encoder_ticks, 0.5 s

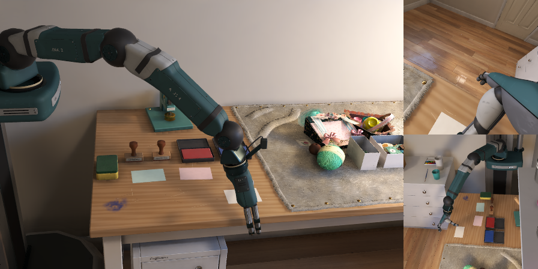R joints 31 74 53 36 70, 693 -344 786, 34 46 -82, -2 -87 -49, 96, tips 15 -36 106, 21 130 107, 4 130 108. Torso joints 645. Camera 341 -1267 1543, 18 85 -49, 98 -18 5
2406,2886,2646,2456,2848,96,15,-36,106,21,130,107,4,130,108,645

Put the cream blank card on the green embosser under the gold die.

2403,2934,2617,2437,2845,96,15,-37,106,21,130,107,4,130,109,645
